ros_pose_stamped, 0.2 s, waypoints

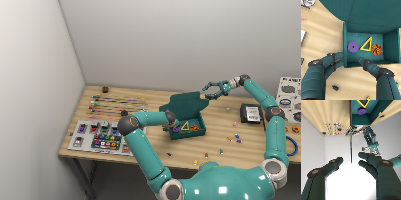R 630 -121 247, -2 97 -24, -100 -2 0, 36, tips 0 -27 146, 12 26 147, -12 26 146. L 512 106 109, 36 -20 -91, -7 -98 19, 36, tips 0 27 146, 12 -26 146, -12 -26 146. Base. Camera -353 339 1406, 65 -8 -76, -16 -99 -3
right_pose: {position: {x: 0.6300, y: -0.1214, z: 0.2470}, orientation: {x: -0.562, y: 0.550, z: 0.439, w: 0.434}}
right_gripper: {position: 0.0362}
right_thumb: {thumb_x: 0.0000, thumb_y: -0.0272, thumb_z: 0.1456}
right_index: {index_x: 0.0115, index_y: 0.0260, index_z: 0.1466}
right_middle: {middle_x: -0.0115, middle_y: 0.0262, middle_z: 0.1464}
left_pose: {position: {x: 0.5116, y: 0.1059, z: 0.1088}, orientation: {x: 0.978, y: -0.018, z: 0.184, w: 0.101}}
left_gripper: {position: 0.0357}
left_thumb: {thumb_x: 0.0000, thumb_y: 0.0271, thumb_z: 0.1456}
left_index: {index_x: 0.0115, index_y: -0.0257, index_z: 0.1462}
left_middle: {middle_x: -0.0115, middle_y: -0.0257, middle_z: 0.1463}
base: {forward: 0.0000, left: 0.0000, turn_left: 0.000}

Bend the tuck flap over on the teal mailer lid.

right_pose: {position: {x: 0.6299, y: -0.1215, z: 0.2472}, orientation: {x: -0.563, y: 0.550, z: 0.439, w: 0.434}}
right_gripper: {position: 0.0360}
right_thumb: {thumb_x: 0.0000, thumb_y: -0.0269, thumb_z: 0.1450}
right_index: {index_x: 0.0115, index_y: 0.0260, index_z: 0.1468}
right_middle: {middle_x: -0.0115, middle_y: 0.0260, middle_z: 0.1468}
left_pose: {position: {x: 0.5199, y: 0.1158, z: 0.1087}, orientation: {x: 0.977, y: -0.019, z: 0.184, w: 0.102}}
left_gripper: {position: 0.0362}
left_thumb: {thumb_x: 0.0000, thumb_y: 0.0273, thumb_z: 0.1457}
left_index: {index_x: 0.0115, index_y: -0.0260, index_z: 0.1462}
left_middle: {middle_x: -0.0115, middle_y: -0.0260, middle_z: 0.1464}
base: {forward: 0.0000, left: 0.0001, turn_left: 0.000}
